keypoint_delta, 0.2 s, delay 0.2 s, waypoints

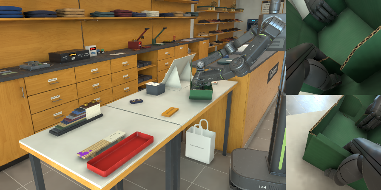R 490 554 1854, 16 99 5, -29 10 -95, 4, tips 15 32 103, 17 47 105, 3 49 104, -11 50 101, -24 50 92. L 390 557 1648, 0 100 3, -6 3 -100, 0, tips 11 -32 103, 17 -42 105, 4 -41 104, -10 -40 101, -23 -39 92. Base. Camera 1372, -1 31 95, 100 3 0

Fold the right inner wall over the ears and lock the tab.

R501516505509499496511498504t505537475i500477488m501489495r501495498l501499499 L500505500502500494502500503t508460473i498525486m501513491r500503499l500501500 B500500500
